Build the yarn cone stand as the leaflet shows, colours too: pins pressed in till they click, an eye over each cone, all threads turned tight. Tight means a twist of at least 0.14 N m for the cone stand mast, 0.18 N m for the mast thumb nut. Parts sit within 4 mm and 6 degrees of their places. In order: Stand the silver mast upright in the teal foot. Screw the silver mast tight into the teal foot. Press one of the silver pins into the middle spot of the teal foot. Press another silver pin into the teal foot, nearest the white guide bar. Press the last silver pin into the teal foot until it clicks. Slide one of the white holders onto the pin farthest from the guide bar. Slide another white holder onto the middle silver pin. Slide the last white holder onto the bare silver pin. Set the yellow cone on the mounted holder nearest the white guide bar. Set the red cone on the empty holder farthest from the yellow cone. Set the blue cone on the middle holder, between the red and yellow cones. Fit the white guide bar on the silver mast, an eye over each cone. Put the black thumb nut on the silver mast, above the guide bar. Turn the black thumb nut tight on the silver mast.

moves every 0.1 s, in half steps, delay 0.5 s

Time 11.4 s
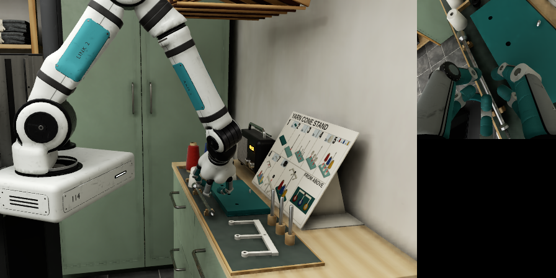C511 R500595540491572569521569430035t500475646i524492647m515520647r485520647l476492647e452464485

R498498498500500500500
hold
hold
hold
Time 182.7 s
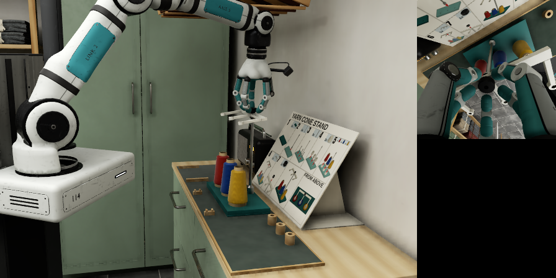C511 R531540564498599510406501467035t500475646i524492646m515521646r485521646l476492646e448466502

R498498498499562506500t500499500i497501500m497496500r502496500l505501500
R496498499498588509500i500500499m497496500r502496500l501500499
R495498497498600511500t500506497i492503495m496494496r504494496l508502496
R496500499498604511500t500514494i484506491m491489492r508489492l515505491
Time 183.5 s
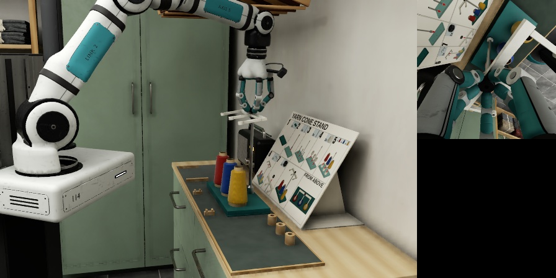C511 R531540564498599510403495525023t500479647i519493647m512515647r489516647l482494647e448466502

R496496499498602511500m486485488r510483488l521502488
R496496499498602511500
R496496499498604511500
R496496499500604510500
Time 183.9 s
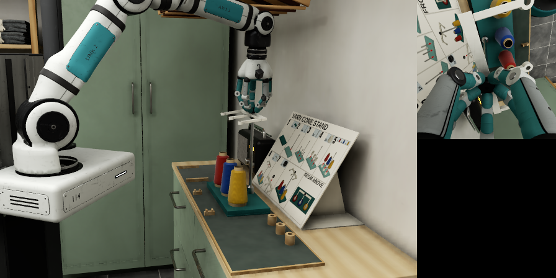C511 R531541564498599510450490586020t500483646i516494646m512514646r490516646l483496646e448466502

R496496499500604510500
R498496498500604512500
R498496500500604512500
R496496499498602511500i479506487m485485487r510485490l520502489
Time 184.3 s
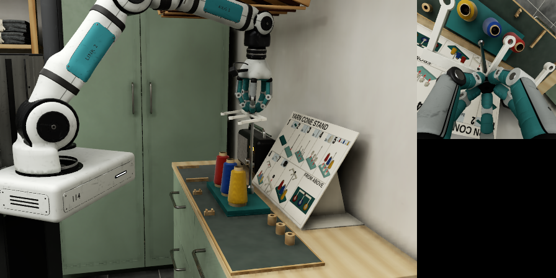C511 R531541564498600510526491596020t500483646i517494646m512514646r490515646l484496646e447466502

R496496499498602511500
R498496498500604510500
R498496498500604510500
R496496499500604510500
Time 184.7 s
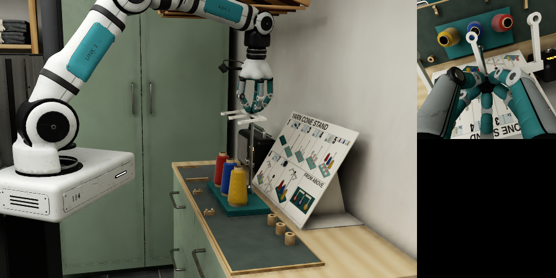C511 R531541564498599510587497549020t500482646i517495647m512514646r490514645l484495646e447466502

R496496499498604511500t500516491i478505486m487485488r511487491l519505489
R496496499498604511500
R498496498500602510500
R498496498500602510500
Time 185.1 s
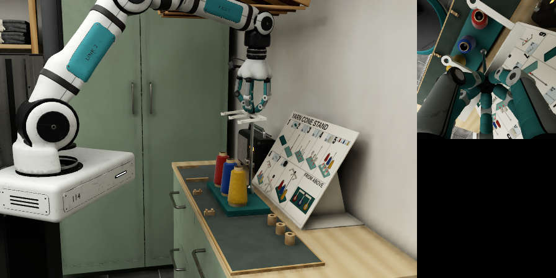C511 R531541564498600510596505473019t500482647i518495647m511514646r490514645l484494646e448466502

R498496498500604510500
R496496499498604511500i478504486m487486489r511488491
R496496499498604511500
R498496498498598509500
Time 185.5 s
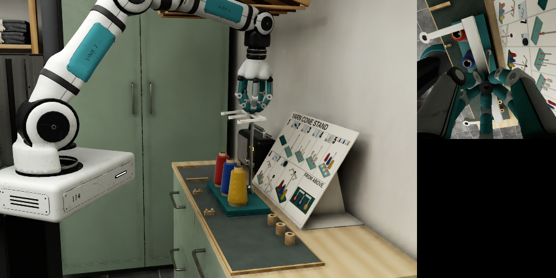C511 R531541564498600509548509413019t500482647i517495647m511514646r489514645l484494646e448466502

R496496499499574506500
R496496499501546504500t500513493i484503491m491490492r509490493l516503491
R498496498500524502500t500504498i494501498m497496498r503496498l506501498
R498496498500512502500t500499500i501500500m500501500r499500500l500499500
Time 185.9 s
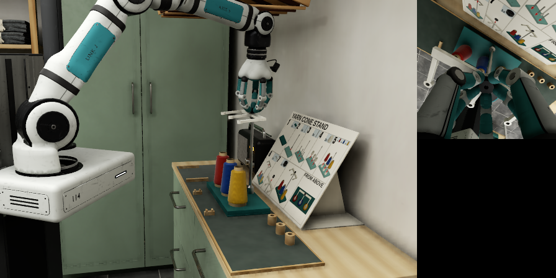C511 R531541564497599510471509405019t500482647i517494646m510514645r489514645l483494646e448466502

R496498499500506500500
Rt500500499m500501499r500500499l500499499
R498496498502488498500t500500499i500500499r500501499l500500499
R498494498502468498500t500498500i502499500m501503500r498502500l497499500
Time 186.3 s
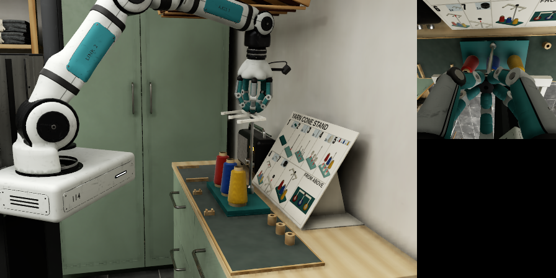C511 R531541564498599510429506429020t500482647i516494646m511514645r489514645l483494647e448466502

R498494498501436494500t500494499i506498499m503506500r496506500l494498499
R498496498502408489500t500495500i507498500m504506501r496506501
R496498499502398489500i504499500m502503501r498504501l496499500
R496496499502396489500r500501501
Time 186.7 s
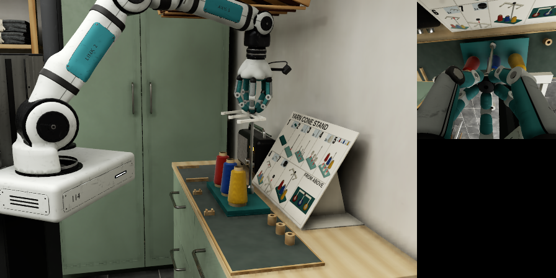C511 R531541564498599510428505431023t500479647i518493647m512515645r488515645l481494647e447466502

R498496498502394489500
R498498498502394489500i500501500
R498498498502396489500
R498498498502396489500
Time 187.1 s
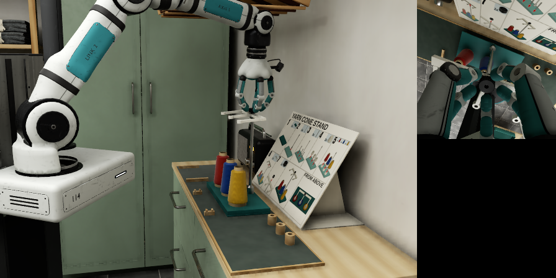C511 R531540564498599510474509404035t500475647i524492646m515520646r485520646l477492646e448466502

R498498498504396489500
R496498499502396489500
R496498499502396489500
R498498498502396489500
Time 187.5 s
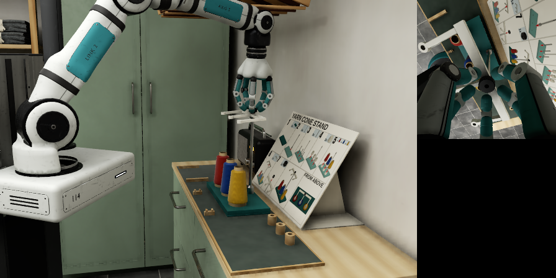C511 R531540564498599510551509415035t500474647i524492646m515520646r485521646l475492647e448466502

R498498498502396489500
R498496498502394489500
R498498498502394489500
R498498498502396489500
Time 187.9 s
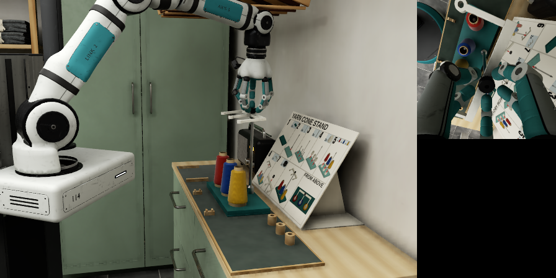C511 R531540564498599510597504477035t500474647i525492646m515520646r485521646l475492647e447466502

R498498498502396489500
R498498498502396489500
R496498499502396489500
R496498499502396489500
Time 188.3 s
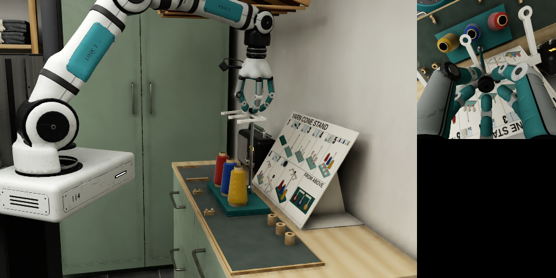C511 R531540564498599510584496554035t500474647i525492646m515520646r485521646l475492647e448466502

R498496498502396489500
R498498498504396489500
R498498498504394489500
R497498496502394487500
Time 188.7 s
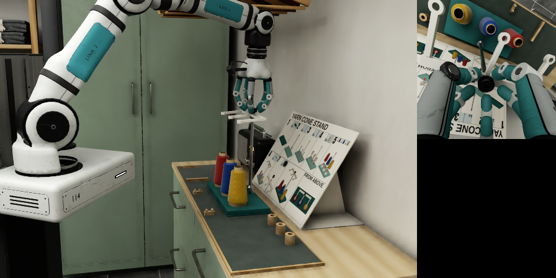C511 R531540564498599510520491598035t500474647i525492646m515520646r485521646l475492647e448466502

R497498496502396487500
R496496499502396489500
R496496499502396489500
R496498499502400489500
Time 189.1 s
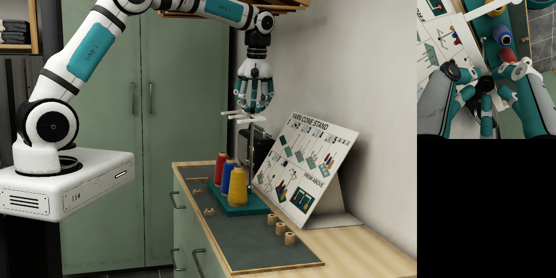C511 R531540565497599510444490582035t500474647i525492646m515520646r485521646l475492647e448466502

R498500498502424491500
R498502498503452495500
R498502498502478498500
hold
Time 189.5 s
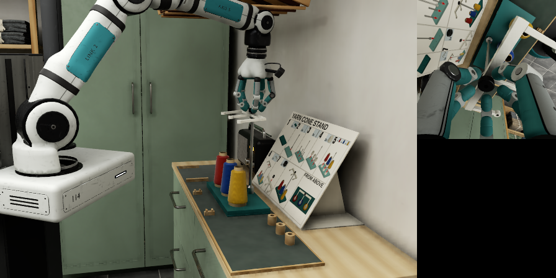C511 R531540564498599510401496516035t500474647i525492646m515520646r485521646l475492647e448466502

hold
R496496499500502500500t500503500i499500500m500499500r501499500l502501500
R498496498500504500500t500506500i496501500m498497500r503496500l505502500
R498498498500506500500
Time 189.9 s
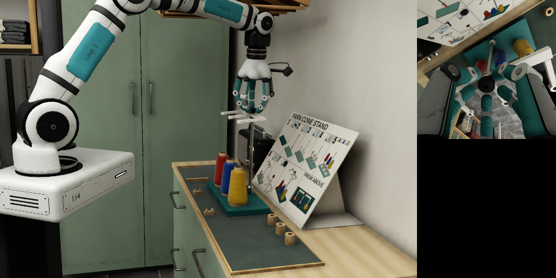C511 R531541564498599511406501467035t500474647i525492646m515520646r485521646l475492647e448466502

R498498498500508500500t500506499i496501500m497497500r503496500l505502499
R496498499500518502500t500506500i495501500m497497500r503496500l505502500
R496498499499534504500i496501500m497497500r503496500l505502500
R498498498497562507500t500500499i495502500m498496500r503496500l505501500
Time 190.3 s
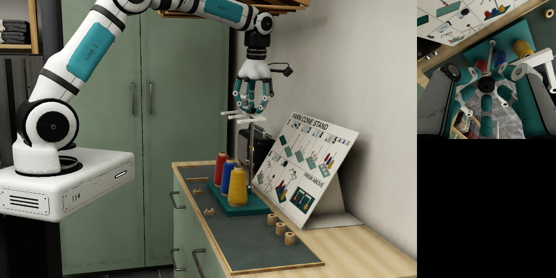C511 R531541564498599510406501467034t500475647i524492646m515520646r485520646l476492647e448466502

R496498499498588509500t500503498i499501499m499499499r501498499l502500499
R495498497498602511500t500509495i491503495m495493495r505492494l509502494
R497498496498604511500t500515493i484506490m490487490r509486490l516505490
R498498498498604511500t500518490i480507487m487483487r512482486l521506486
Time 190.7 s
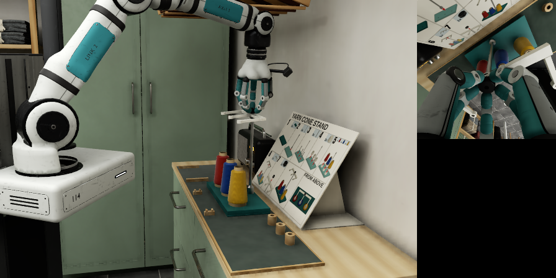C511 R531541564498599511402500478024t500481648i519493647m512517646r489516647l481494647e448466502

R496496499498604511500t500517491i481507488m487484488l521505488
R496496499498602511500r512481487
R496496499498602511500l520503488
R496496499498604511500m486484488
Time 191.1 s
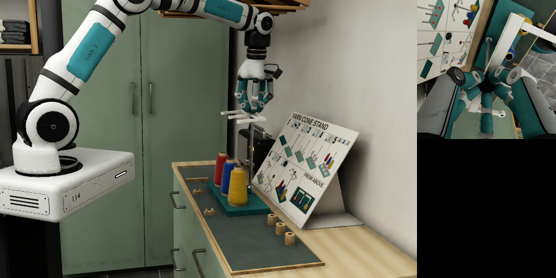C511 R531541564498599510410493544021t500482647i518494646m511515646r490515647l483495646e448466502

R496496499498604511500
R496496499500604510500
R496496501500604510500
R496496501500604512500
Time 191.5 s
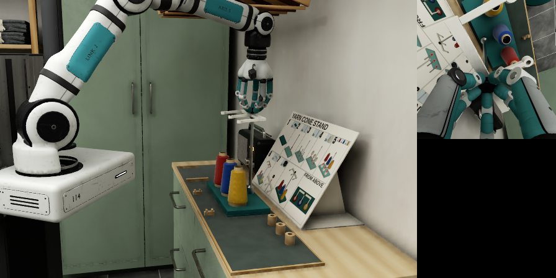C511 R532541564498599510468490594020t500483646i517494646m512515646r490515646l484496646e448466502

R496496501500602512500m485483487l519503490
R496496499498602511500
R496496501498604511500
R498496500500604510500
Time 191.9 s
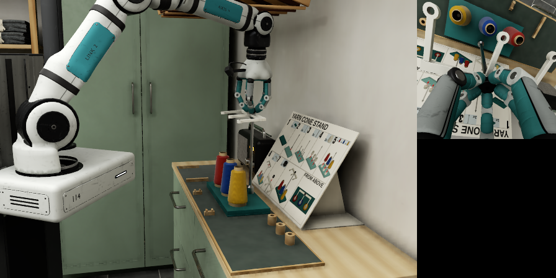C511 R531541564499600510545492589020t500483646i517495646m512515646r490515646l484496645e447466502

R498496498500604510500i480506487m486484487r512483488
R496496499500604510500
R498496500500604510500i479505487r512485489l518506490
R498496498500602510500
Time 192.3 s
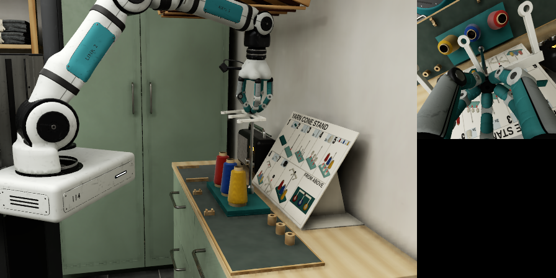C511 R531541564498600509595499531020t500483647i518495646m512515646r490514646l485495645e447466502

R498496498500602510500
R498496498500604510500
R498496498500604510500
R498496498500604510500i479505487m487485489r513486490l518507489
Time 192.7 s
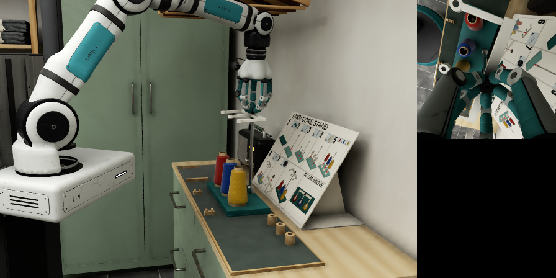C511 R531541564498600509589506454019t500482647i518495646m511515646r490513645l485494646e447466502

R498496498500604510500
R498496498498604511500
R498498498498598509500
R498498498499574506500
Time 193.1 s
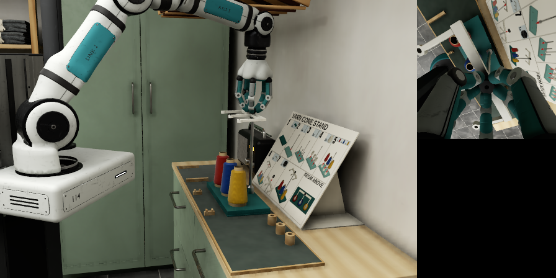C511 R531541564498600510530510405019t500482647i518494646m510514645r489513645l484494646e448466502

R496496499501546504500t500513493i485504491m490489492r510489492l515505491
R498496498500524502500t500505498i495501498m497496498r504496498l505501498
R498498498500510500500t500499500i501500500m500501500r499500500l500499500
R496498499500506500500
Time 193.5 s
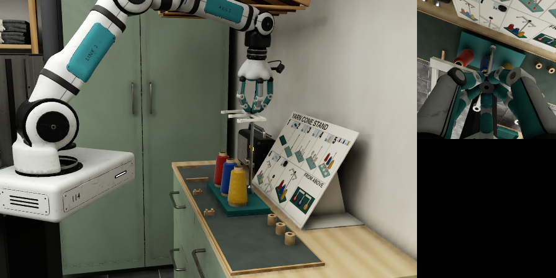C511 R531541564497599510453507412019t500482647i517494646m511514645r490514646l484495647e448467502

Rt500499500i501500500m500501500r499500500l500500499
R498496498500488498500r500501499l499500499
R498496498501466496500t500498499i502499499m501502499r498502499l497499499
R498496498503436493500t500493499i506498500m504506500r496506500l493498500
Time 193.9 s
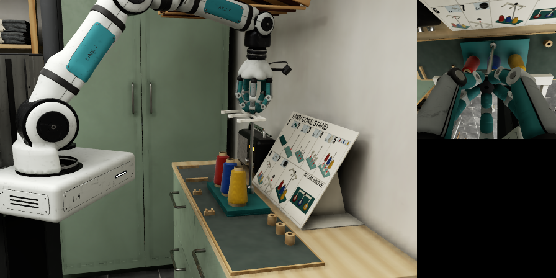C511 R531541564498599510428505431021t500482648i517494646m511515646r489515647l483495647e448466502

R497496496502410491500t500494499i506498500m505506500r496506500l494498500
R498498498502398489500m503504501r498504500l496499500
R498498498502396489500t500500499i501500500r500501500
R496498499502396489500t500501500m499499501
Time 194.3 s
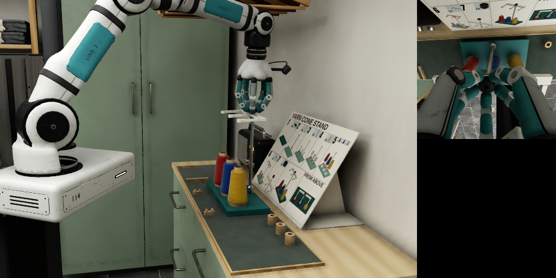C511 R531541564498599510432506427024t500480648i519493647m512516646r488516646l481494647e448466502

R496498499502394489500
R498498498502394489500
R498498498504396489500
R498498498504396489500
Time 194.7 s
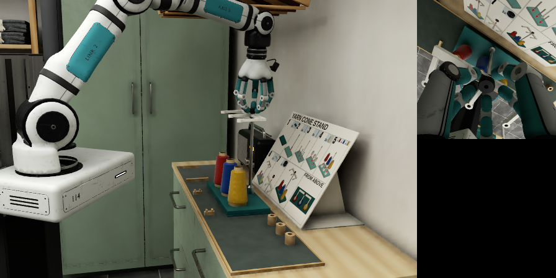C511 R531541564498599510493510401037t500474647i525491646m516522646r485521646l476492646e448466502

R498496498502396489500
R498496498502396489500
R496498499502396489500
R496498499502396489500
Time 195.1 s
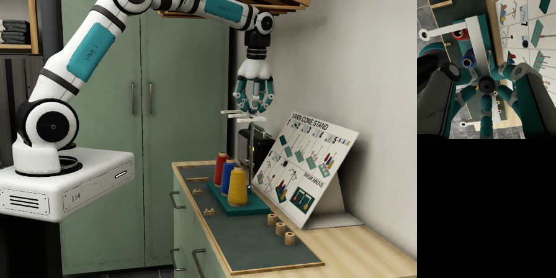C511 R531541564498599510567509427035t500475647i524492646m515521647r485521646l475492646e448466502

R498498498502394489500
R498498498504394489500
R498498498504396489500
R498498498502396487500
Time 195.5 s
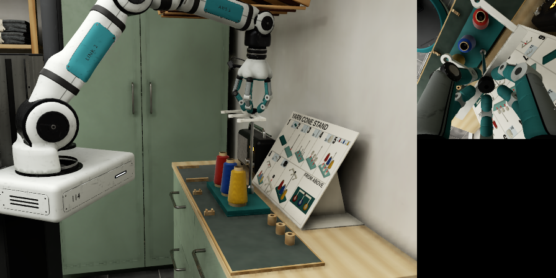C511 R531541564497599510600503497035t500475647i524492646m515520647r485521646l475492646e448466502

R498498498502396487500
R496496499502396489500
R496496499502396489500
R498498498502396489500
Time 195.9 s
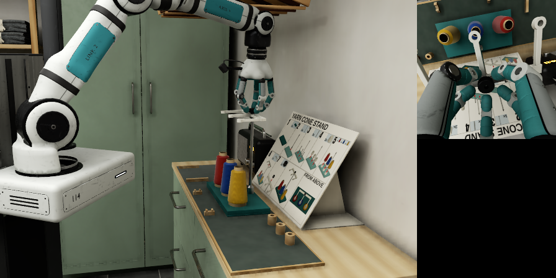C511 R531541564497599511572494570035t500475647i524492646m515520647r485521646l475492646e448466502

R498498498502396489500
R498498498502396489500
R498498498502394489500
R496498499504394489500
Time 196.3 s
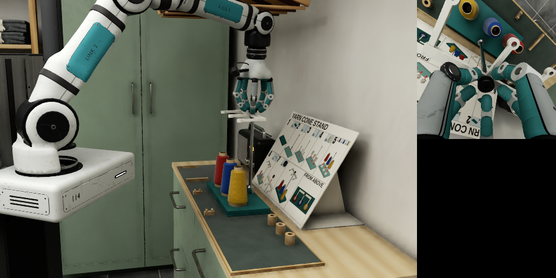C511 R531540564498599510500490599035t500475647i524492646m515520647r485521646l475492646e448466502

R496498499504396489500
R497496496502396487500
R498498498502400487500
R498500498502424491500
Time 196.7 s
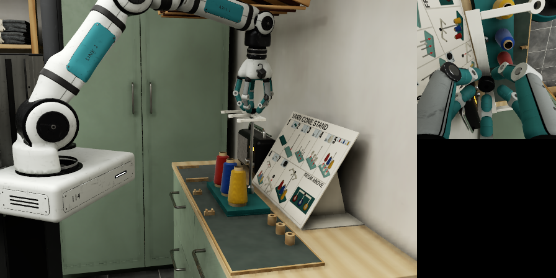C511 R531541564497599510428491569035t500475647i524492646m515520647r485521646l475492646e448467502

R498502498501452496500
R498500498502478498500
hold
R495498497500500500500
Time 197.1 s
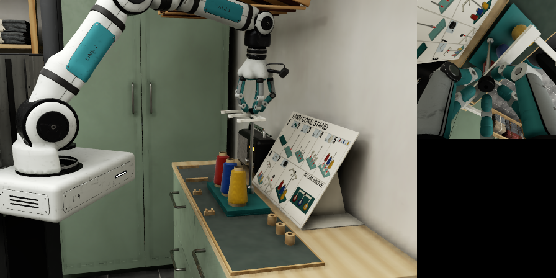C511 R531540564498599510400498497035t500475647i524492646m515520647r485521646l475492646e448466502

hold
hold
hold
R498498498500502500500t500504500i497501500m498497500r501498500l503501500
